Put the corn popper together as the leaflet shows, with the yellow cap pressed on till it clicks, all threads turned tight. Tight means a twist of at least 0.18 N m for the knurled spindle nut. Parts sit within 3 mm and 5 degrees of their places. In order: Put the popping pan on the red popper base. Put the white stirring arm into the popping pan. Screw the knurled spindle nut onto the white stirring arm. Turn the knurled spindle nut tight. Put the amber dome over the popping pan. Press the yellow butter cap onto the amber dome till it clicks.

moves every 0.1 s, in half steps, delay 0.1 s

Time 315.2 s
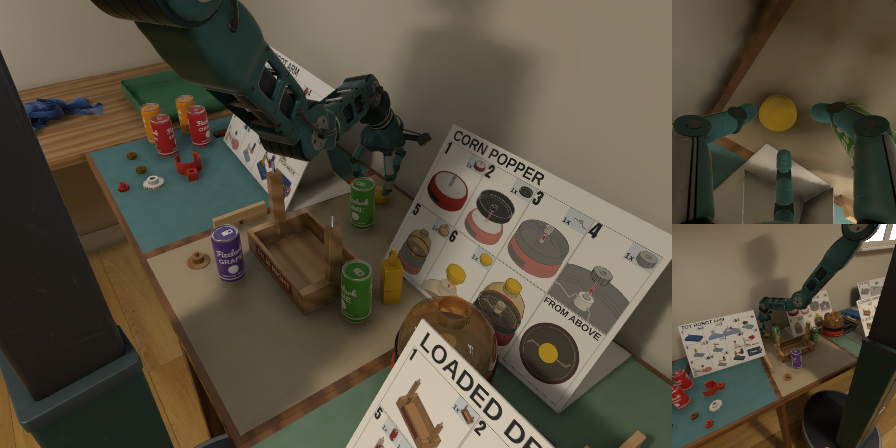C537 R526654494499600500425499434066t500458652i535520652m464521653e485583424

R500536506
R501528502
R499516498
R500504500
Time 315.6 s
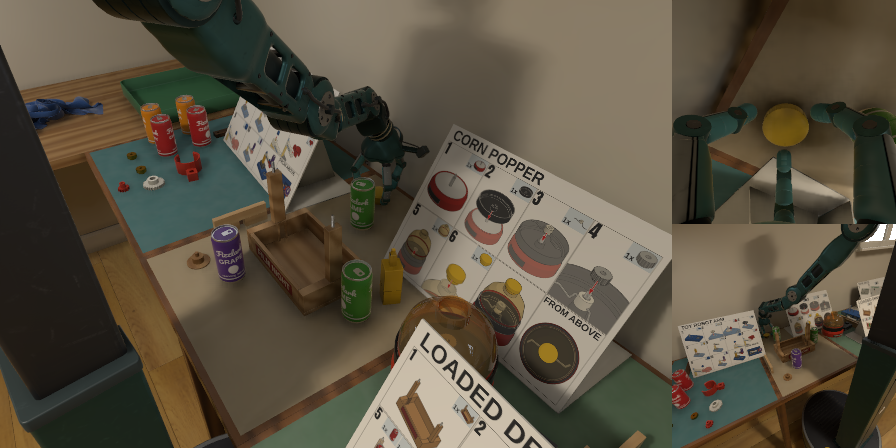C537 R526662495499600499422499437066t500458652i535520652m464521653e487577430

hold
hold
Rt500504500i496498500m504497500
hold
Rt500504500m504497500
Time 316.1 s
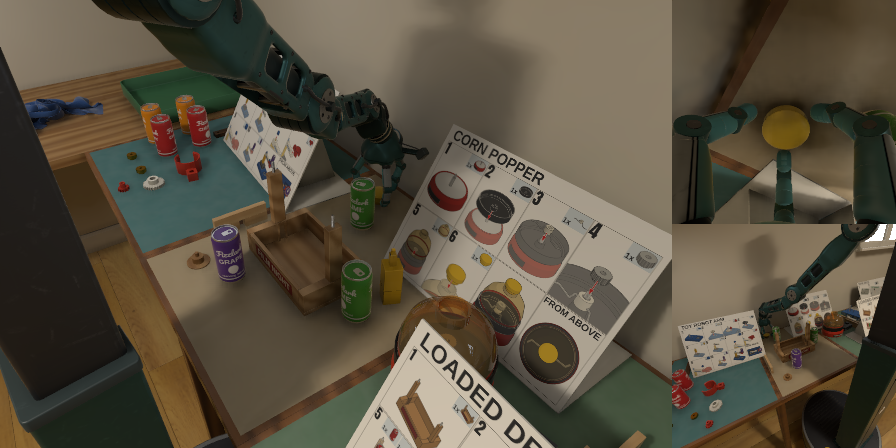C537 R526662495499600500422499437064t500459652i535520652m465520653e487577430

Rt500504500i496498500m504497500
Rt500504500m504497500
Rt500504500i497498500m504497500
Rt500504500i497498500m504497500
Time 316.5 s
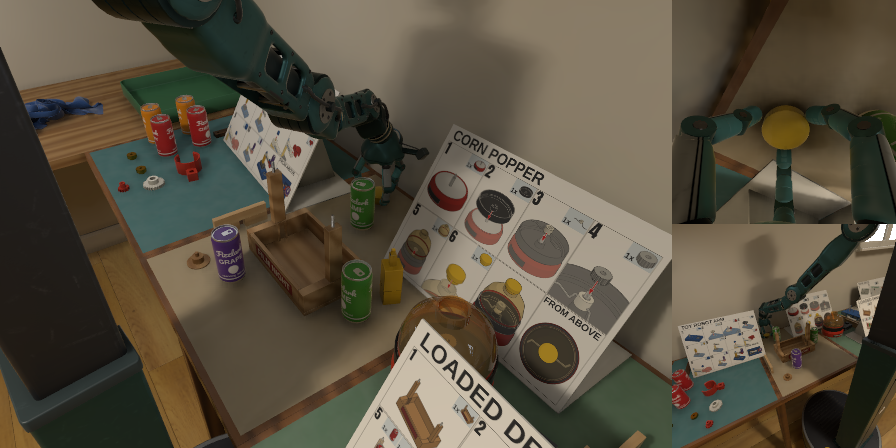C537 R526662495499600500422499437053t500465652i530517652m470517653e487577430

Rt500504500i500500501m501500500
Rt500501500
Rt500511497i485491495m516491494
Rt500522491i470483485m530483484
Rt500531485i461478475m539478474
